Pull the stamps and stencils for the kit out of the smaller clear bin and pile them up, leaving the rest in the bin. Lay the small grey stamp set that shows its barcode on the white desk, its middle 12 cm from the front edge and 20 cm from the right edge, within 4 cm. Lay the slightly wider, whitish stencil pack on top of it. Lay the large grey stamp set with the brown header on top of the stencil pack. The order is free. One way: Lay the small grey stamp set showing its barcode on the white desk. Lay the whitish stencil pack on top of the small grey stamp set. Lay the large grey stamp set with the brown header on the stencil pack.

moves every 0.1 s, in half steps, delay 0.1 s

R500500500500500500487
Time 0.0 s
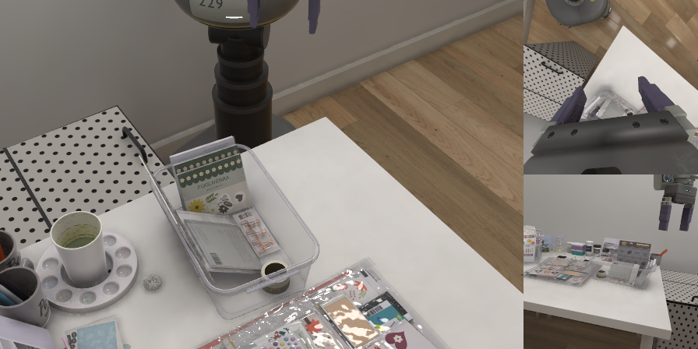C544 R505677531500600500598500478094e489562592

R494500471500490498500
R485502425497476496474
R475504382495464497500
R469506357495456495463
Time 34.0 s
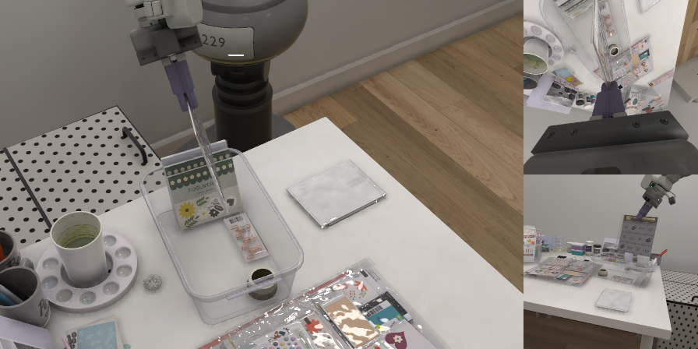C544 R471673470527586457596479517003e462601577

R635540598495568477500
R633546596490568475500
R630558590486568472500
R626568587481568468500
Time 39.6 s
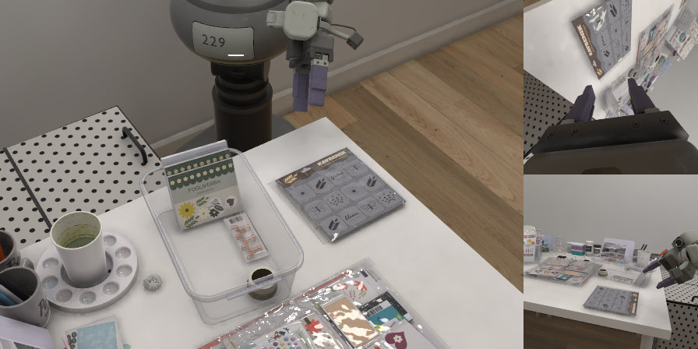C544 R517718524492564424539432438060e504599582

done
